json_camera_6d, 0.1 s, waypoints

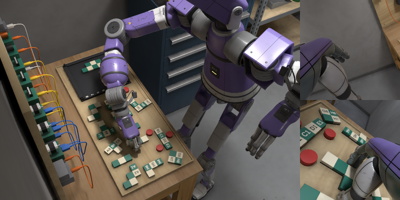R -75 173 1456, -2 64 77, 49 68 -55, 62, tips 15 8 125, 24 85 125, 6 85 125, -10 40 66. L 328 110 986, -2 63 78, 76 -49 42, 96, tips 15 12 123, 21 -106 124, 4 -106 125, -13 -107 122. Base. Camera 1260, 2 -63 -77
{"right": {"position": [-0.075, 0.173, 1.456], "rotation": [0.874, -0.363, 0.323, 0.485, 0.677, -0.553], "gripper": 0.062, "thumb": [0.015, 0.008, 0.125], "index": [0.024, 0.085, 0.125], "middle": [0.006, 0.085, 0.125], "ring": [-0.010, 0.040, 0.066]}, "left": {"position": [0.328, 0.110, 0.986], "rotation": [-0.646, -0.602, 0.469, 0.763, -0.491, 0.421], "gripper": 0.096, "thumb": [0.015, 0.012, 0.123], "index": [0.021, -0.106, 0.124], "middle": [0.004, -0.106, 0.125], "ring": [-0.013, -0.107, 0.122]}, "base": [0.000, 0.000, 0.000]}

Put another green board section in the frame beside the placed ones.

{"right": {"position": [-0.075, 0.173, 1.456], "rotation": [0.879, -0.357, 0.315, 0.476, 0.686, -0.550], "gripper": 0.052, "thumb": [0.015, 0.016, 0.125], "index": [0.024, 0.080, 0.125], "middle": [0.006, 0.080, 0.125], "ring": [-0.010, 0.040, 0.066]}, "left": {"position": [0.328, 0.110, 0.986], "rotation": [-0.647, -0.601, 0.470, 0.763, -0.490, 0.422], "gripper": 0.096, "thumb": [0.015, 0.012, 0.123], "index": [0.021, -0.106, 0.124], "middle": [0.004, -0.106, 0.125], "ring": [-0.013, -0.107, 0.122]}, "base": [0.000, 0.000, 0.000]}
